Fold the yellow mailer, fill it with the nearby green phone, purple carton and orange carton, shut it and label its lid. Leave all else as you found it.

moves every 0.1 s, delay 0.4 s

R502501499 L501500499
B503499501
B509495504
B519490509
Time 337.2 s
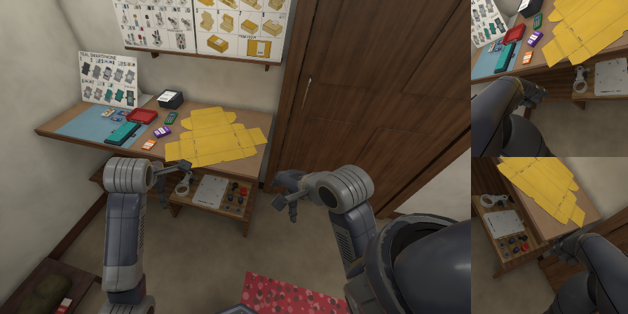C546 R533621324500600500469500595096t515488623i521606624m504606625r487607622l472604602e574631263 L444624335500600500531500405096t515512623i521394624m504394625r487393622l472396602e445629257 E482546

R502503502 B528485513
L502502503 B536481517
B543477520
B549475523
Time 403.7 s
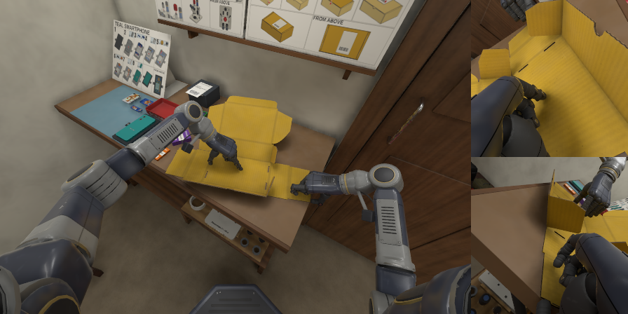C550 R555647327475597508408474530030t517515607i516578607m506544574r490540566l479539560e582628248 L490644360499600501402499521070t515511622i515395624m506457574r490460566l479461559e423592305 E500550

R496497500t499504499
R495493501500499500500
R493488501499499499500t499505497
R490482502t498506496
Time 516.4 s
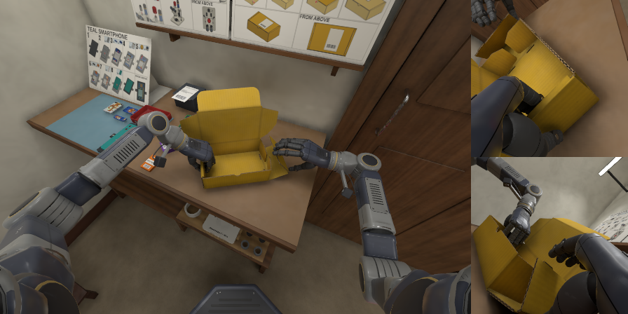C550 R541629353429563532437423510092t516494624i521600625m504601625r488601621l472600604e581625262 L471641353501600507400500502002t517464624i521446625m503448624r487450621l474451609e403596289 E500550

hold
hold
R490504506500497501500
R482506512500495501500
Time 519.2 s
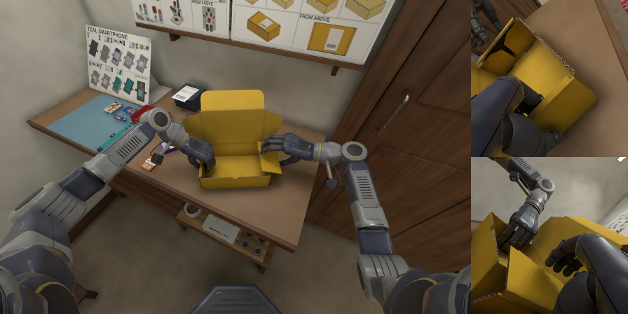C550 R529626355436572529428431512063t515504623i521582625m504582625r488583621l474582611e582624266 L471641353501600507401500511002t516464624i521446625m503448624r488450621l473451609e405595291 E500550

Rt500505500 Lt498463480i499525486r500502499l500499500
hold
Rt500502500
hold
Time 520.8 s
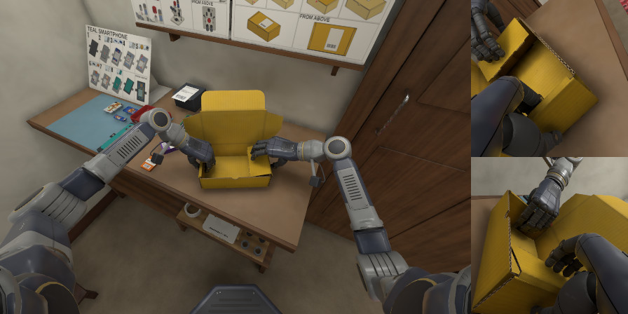C550 R523632354464590524412459524053t514512624i521580625m504580625r488580621l474583611e583623268 L471641353501600507401500511002t515464624i520446625m503448624r487449621l473450609e405595291 E500550

R497504499495502485500i500496500r500495500l499508498
R499505501496499488500t501506500i500499500m500498500
R502505503497495492500t502523497i500492498m500493499l499506498
R504505504498493495500t503537491i500484496m500489498r500496499l500501500
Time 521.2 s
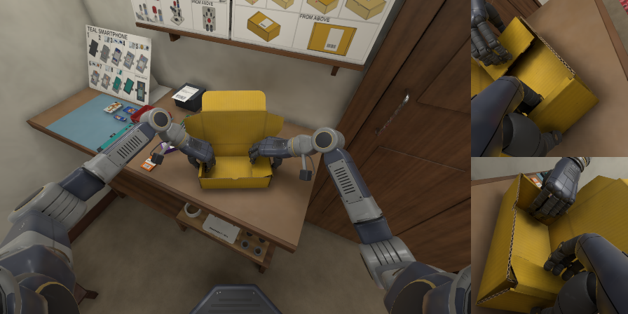C550 R522634353486597518406481529050t514511624i521574625m504578625r488574621l474582611e586618275 L471641353501600507401500511002t515464624i520446625m503447625r487449621l473450609e405595291 E500550

R503505505498492496500t504540487i500482495m500490498r500495499l500498501
R501505505498492496500t504535486i500485496m500491498r500495499l500497501
R499505504498492497500t504530488i499486496m500490498r500497500l500499500
R499504501498492499500i499489496m500491498r500497500 Lt498462480i499524487m501507496r500500501l500501500
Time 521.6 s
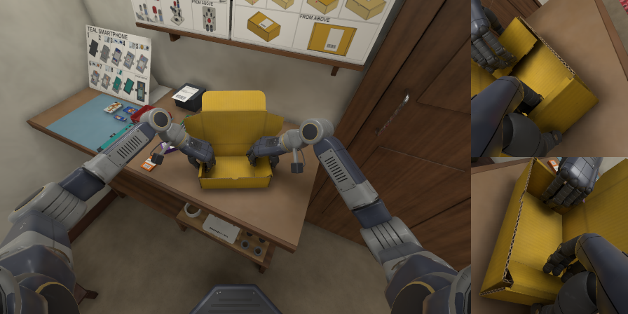C550 R523636355499599513403496524030t515524623i521565623m504572624r488571621l473589609e587612282 L471641353500600507401500511003t515465624i520446625m503448624r487449621l473450609e405595291 E500550

R499503500499493503500t504524490i499488496m500492499r500497500
R501503500499493505500t504526489i500485495m500494500r500497500
R502504499499493505500t503527488m500494499r500497500 Lr501505498l500499500
R502505499499493504500t503527487i499482492m500492497r500497500
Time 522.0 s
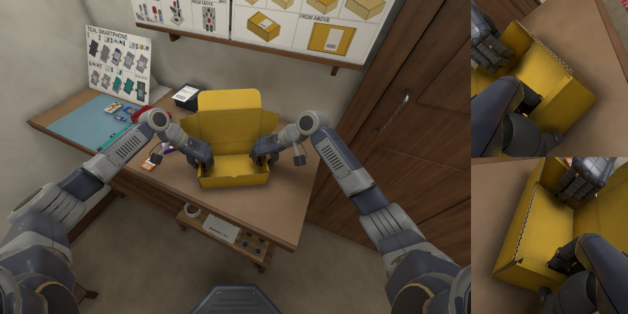C550 R525638357504599510401503512005t515537620i520555622m504560622r488566621l473585610e586608288 L470641353500600507401499510003t515466624i520447625m503449624r488451621l473450609e404595291 E500550

R503506499499493504500t503527487i498481492m500491497r500497499
R504506499499493504500r500497499
R505506499499493504500i492481491 Ll500501500
R504508499499495501500
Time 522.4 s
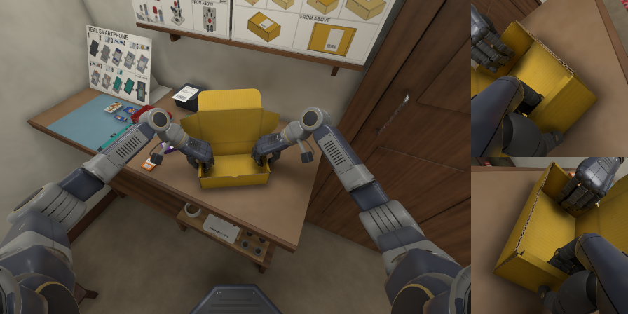C550 R526638357497600509400496502004t517539621i524556624m504559623r488562621l473584610e586607289 L470641353500600507401499510003t516466624i521447625m503449624r488452621l473450609e405595291 E500550

R502509500500499498500t502525488i496478489m501491496
R501511500500500497500
R501512500500500496500
R501514499500501495500t504527486i497481491m500493497r500498500
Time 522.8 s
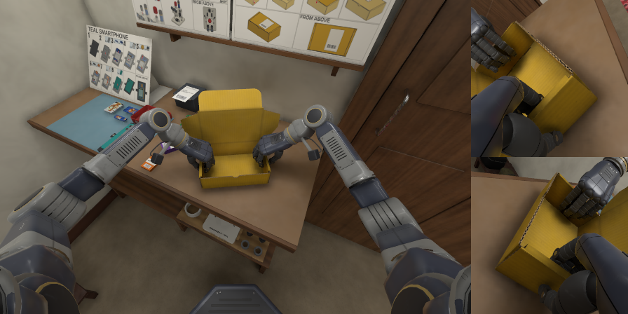C550 R526638357491599507401492493003t515540621i519557624m504558624r488561620l473584610e586606290 L471641353500600507401500510003t516465624i521446625m503449624r488452621l473450609e405595291 E500550

R501516499500501496500
R502516499499500497500i495482492
Rt503528486i491484493r500498500
hold
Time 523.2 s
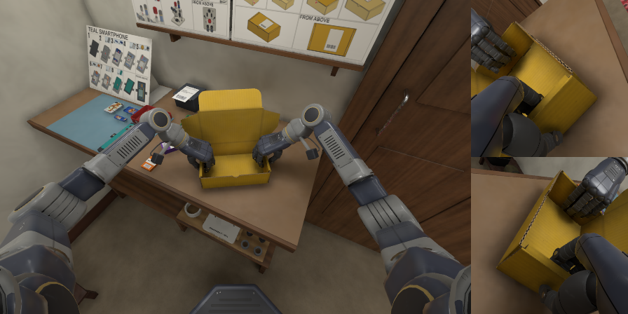C550 R526638358496600508400497494003t516539621i525556624m504558623r488560620l473585610e586606291 L471641354500600507401500510003t516465624i521446625m503449624r488452621l473450609e405595292 E500550

R502515499i496481491
Lt500467485i498521489m501506497l500499500
Lt498485495i499509496m501502499r500501499l500499500
L503499499t500501500i500499500m500499500r500499500
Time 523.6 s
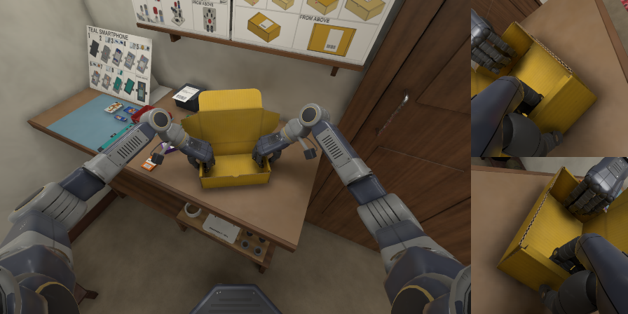C550 R526639358498600508400499494003t515540620i521558625m504559623r488560621l473585610e586605292 L471641354500600507401500510003t516465624i521446625m503449624r488452621l473450609e405595292 E500550

Ri493482492r500497499 L503498499t499502500i500498500m500498500r500498500l500498500
L503497499t499502500i500497500m499497500r500497500l500497500
Lt499502499i500496500m499496500r500495500l500496500
L501497500m500494500r500492500l500494500
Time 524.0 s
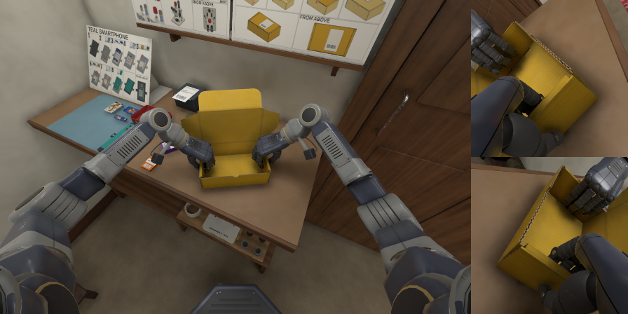C550 R526639358498600508400499494003t517540621i527556624m504559623r488560621l473585610e585605292 L471641353501600507401500511005t516467624i521446625m504448624r488451621l473450609e405595292 E500550

L501481499t499508499i500489500m500486500r500484501l499485500
L501461497t499517500i500481501m501484501r500476501l499478501e493482506
L502457494500498500500t499523500i500475500m501475501r500473500l500476501e491481504
L503465491500494499500t500524500i500474500m501474501r500478501l499473498e491489498
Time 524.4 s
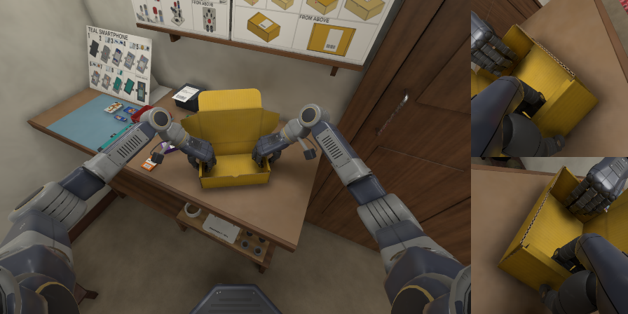C550 R526639358498600508400499493003t516540620i522557625m504559624r488560621l473585610e585605292 L471640353501600507401500511013t516471624i521442625m503444624r488446621l473445609e405595292 E500550

L505479489500489497500t500516500i500481499m500480500r500481499l500480496e490499491
L507491487499485496500i500490500m500488500
L508497486499482496500
L509498485499482496500i500499500
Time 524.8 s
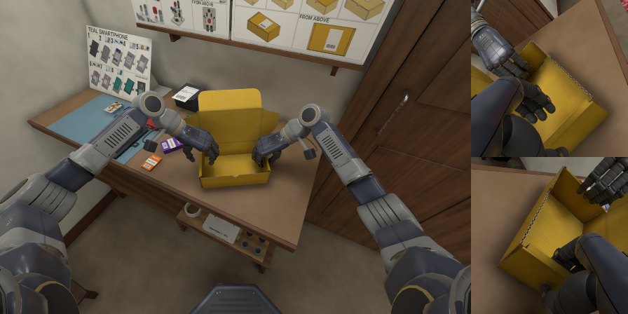C550 R526639358498600508400499493003t516540620i522557625m504559624r488560621l473585610e585605292 L472623351501600507400501507063t515494624i521415626m504417626r488416622l472416610e401588293 E500550

L510499485499483496500r500499500
L511498486500482496500
L511498486500482496500
L511498486499482496500e496508487
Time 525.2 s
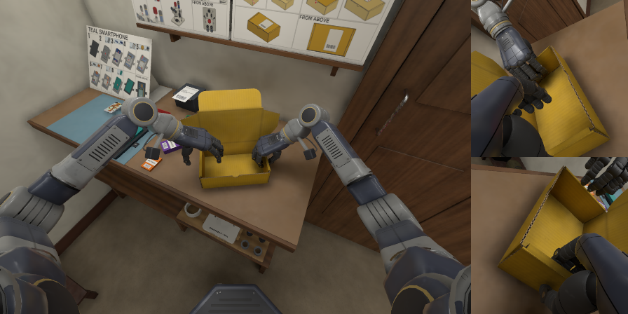C550 R526639358498600508400499493003t515540620i522557625m504559624r488560621l473585610e585605292 L475620345506600507402507481082t515502624i521405625m504405626r488405621l473407608e396592285 E500550

L513498487499482496500
L516498489500483496500
L520499490500483497500
L523500491500482498500
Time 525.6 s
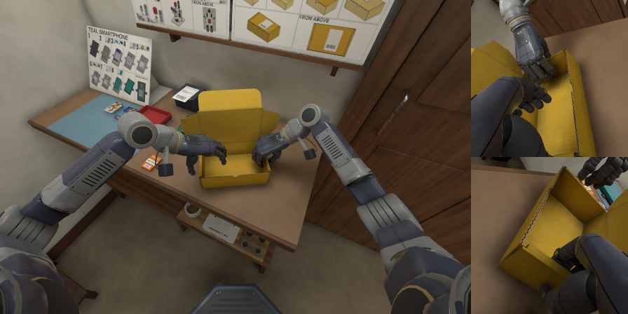C550 R526639358498600508400499493003t515540620i522557625m504559624r488560621l473586610e585605292 L479619338510599509412513455082t515502624i521405625m504405626r488404621l473407608e394597279 E500550

L527501493501482498500
L530502495501482498500
L534502496501482499500
L536503498502481499500
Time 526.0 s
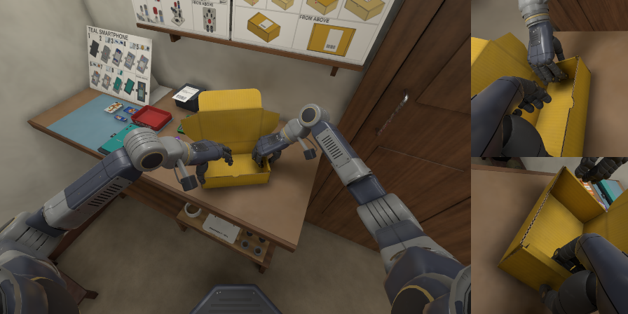C550 R526639358498600508400499493003t515540620i522557625m504559624r488560621l473586610e585605292 L488618334512599512428517433082t515502624i521405625m504405626r488404621l473407608e398601279 E500550

L537503499502481499500e543504527
L537502500502482499500
L537502501502482500500
L538503500502482500500
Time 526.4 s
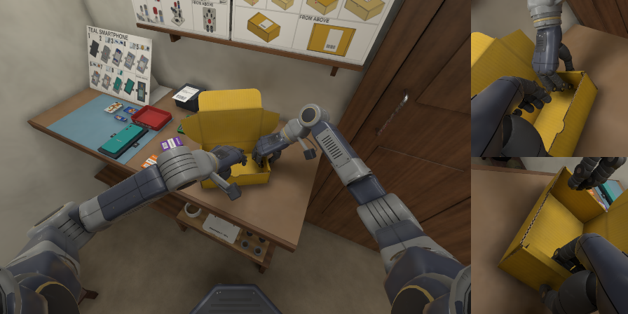C550 R526639358498600508400499493003t515540620i522557625m504559624r488560621l473586610e585605292 L502619332510598517450520416082t515502624i521405625m504405626r488404621l473407608e414607289 E500550

L537508500502485499500
L535515501502488499500e538498506
L523513501501493500500
L510505501
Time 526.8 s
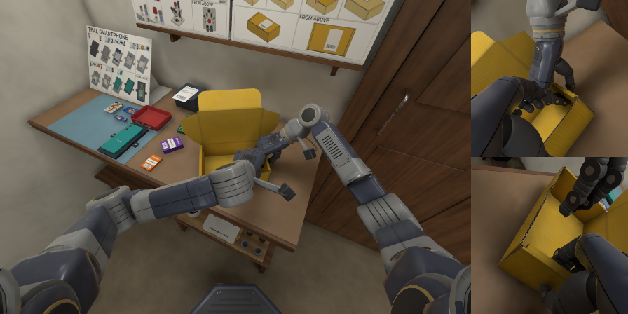C550 R526639358498600508400499493003t515540620i522557625m504559624r488560621l473586610e585605292 L517619332505597522476523406082t515502624i521405625m504405626r488404621l473407608e437606300 E500550

L502501500
hold
hold
L501501500500500500500
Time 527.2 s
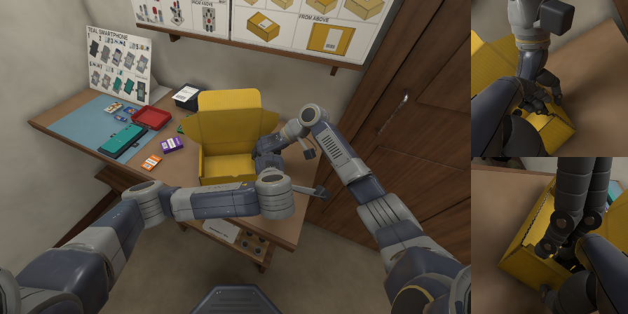C550 R526639358498600508400499493003t515540620i522557625m504559624r488560621l473586610e585605292 L527624333503597524487524404082t515502624i521405625m504405626r488404621l473407608e448605301 E500550

Rt503522490i498483493m501493498 L501504500
Rt502517493i498486494m501495498r500498500l500502499 L501510500
Rt502513496i498489496m500496499l500503499 L500516500499500500500
Rt502510497i498490496m500497499 L499518499
Rt502509497i499491497 L498518499
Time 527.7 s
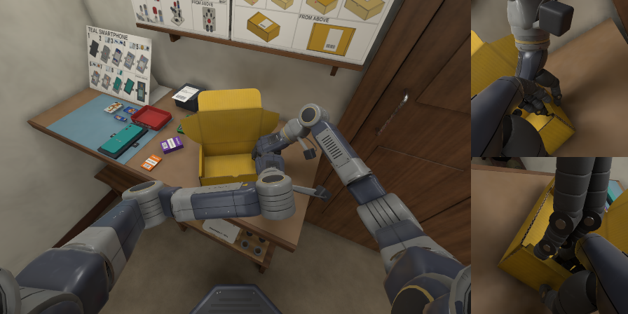C550 R526639358498600508400499493003t515540620i522557625m504559624r488560621l473587610e585605292 L527624333503597524487525404082t515502624i521405625m504405626r488404621l473407608e448606301 E500550

Rt502509497i499492497m500498499 L497524499
Rt502508498i499493498m500499500 L496528500
L496532501e489508492
Rm500498500r500499500 L496534501m499506505e490506493
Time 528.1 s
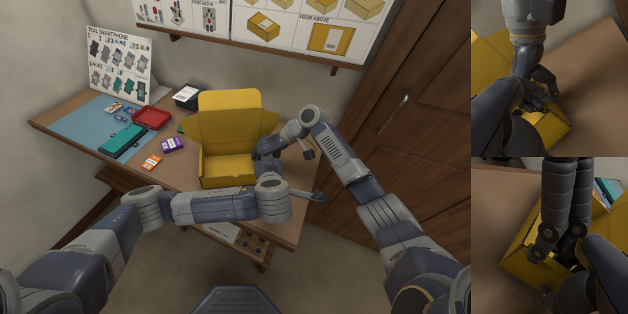C550 R526640358499600508400499493004t515538621i521557624m504559624r488560621l473587610e585606292 L527628333504597526487526404083t515502624i521405625m504403624r488404621l473407608e447609299 E500550

L496533502m498509507
Rm500497499 Li499504501
Li498505501m498514508
Li498506501m498518508
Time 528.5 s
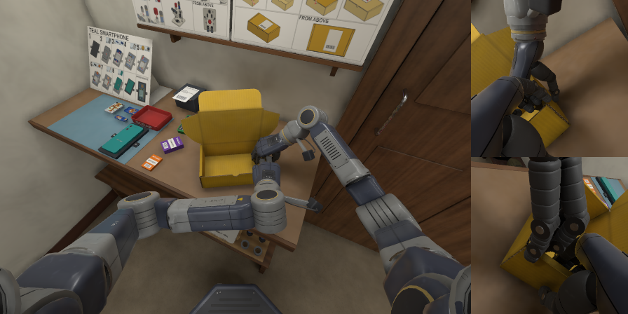C550 R526641359499600508400500494005t514538622i521557625m504559624r487560621l473587610e585606293 L526631333506595532487532406087t515502624i522402625m505397620r488404621l473407608e444611298 E500550

Li497507502m498523508
Li497508501m499528507
Li497509501m500534506
Li497509501m500538506
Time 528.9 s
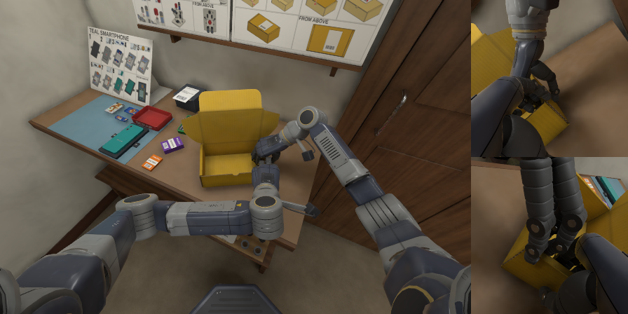C550 R526641359499600508400499494005t514538622i521557625m504559624r487560622l473588610e585606293 L526632333507594535487535407092t515502624i523400624m504389622r488404621l473407608e443611297 E500550

Lm500540505
Rt504514495i500489497m500496499r500498499 L497518501i496508501m501540504
Rt505522490i499485494m501494497r500497499 L497499501m501540503
Rl500501500 L494481499486500503500m501540501e501489511
Rt505522490i499484494m500493498 L484471495489504502500m501535498e490488510
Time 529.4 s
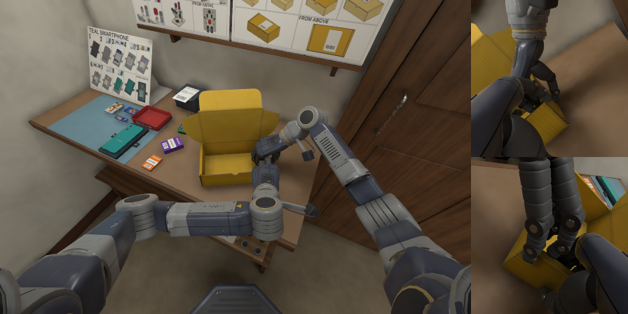C550 R526641359499600508400499494005t514538622i521557625m504559624r487560622l473588610e585606293 L526632334507593536487536408091t515502624i522404625m503387623r488404621l473407608e443611297 E500550

R502504498i500484494 L474467493492508501500i500499500m500506498e475491504
R502503498 L463473492493511501500i502495499m500486500e460496495
R502502498 L456480491494513502500i502494499m500482500e451499487
R502501498 L454483489495514502500m500482499e448501480
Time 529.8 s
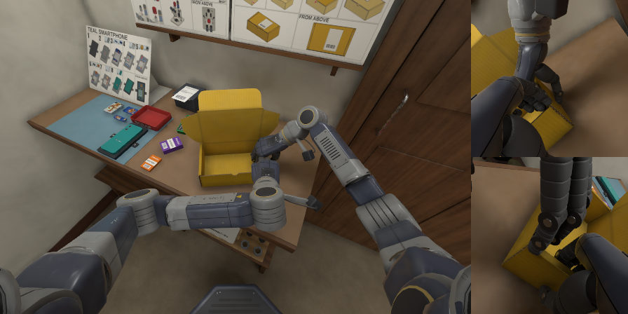C550 R526641357499600507400499493004t515539622i520557625m505558624r487559621l472588610e584606291 L523626332504596526485527405070t515502624i519410626m504423627r488404621l473407608e442607299 E500550

R502500497500502500500 L455484488496514501500t500495500i501503500m500495499r500505500l500501500e450501475
R502500495500505500500 L455486486497514501500m500499500e452501470
R501500493501508500500t503518493i499488495m501495498r500499500 L454487484498514502500e455501464
R501500492501509500500t503516494i499489496m501496498 L454488483498513502500t500498500
